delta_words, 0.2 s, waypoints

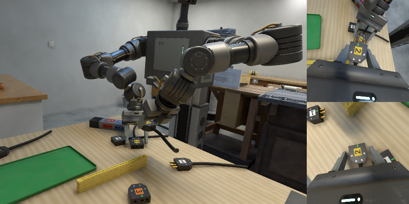R -40 345 749, 13 81 -57, -97 -1 -24, 66. L -1 237 658, -37 74 56, 84 1 54, 49. Base. Camera 368, 2 24 97, 100 -8 0

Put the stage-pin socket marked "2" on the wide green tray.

R down 3 tipnear 1 close 40 L right 1 up 1 away 1 close 10 B500500500
